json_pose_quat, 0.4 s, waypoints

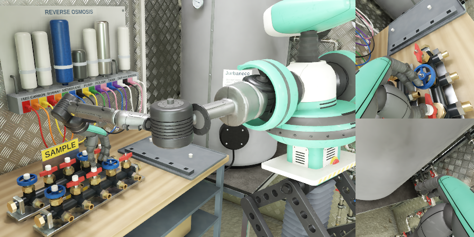R 263 -356 400, -1 0 -100, 88 -48 -1, 96, tips 15 -12 123, 21 106 124, 4 106 125, -13 107 122, -28 104 102. L 365 557 137, 0 1 -100, -50 87 1, 30, tips 15 -24 125, 24 -69 125, 6 -69 125, -10 -40 66, -21 -39 60. Base. Camera -539 911 597, 76 -56 -32, -59 -81 1
{"right": {"position": [0.263, -0.356, 0.400], "rotation": [0.005, -0.859, -0.512, 0.003], "gripper": 0.096, "thumb": [0.015, -0.012, 0.123], "index": [0.021, 0.106, 0.124], "middle": [0.004, 0.106, 0.125], "ring": [-0.013, 0.107, 0.122], "little": [-0.028, 0.104, 0.102]}, "left": {"position": [0.365, 0.557, 0.137], "rotation": [0.002, -0.259, 0.966, 0.007], "gripper": 0.030, "thumb": [0.015, -0.024, 0.125], "index": [0.024, -0.069, 0.125], "middle": [0.006, -0.069, 0.125], "ring": [-0.010, -0.040, 0.066], "little": [-0.021, -0.039, 0.060]}, "base": [0.000, 0.000, 0.000]}

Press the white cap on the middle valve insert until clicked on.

{"right": {"position": [0.264, -0.355, 0.400], "rotation": [0.004, -0.859, -0.512, 0.004]}, "left": {"position": [0.365, 0.558, 0.134], "rotation": [0.002, -0.258, 0.966, -0.002], "gripper": 0.027, "thumb": [0.015, -0.027, 0.125], "little": [-0.021, -0.039, 0.059]}}
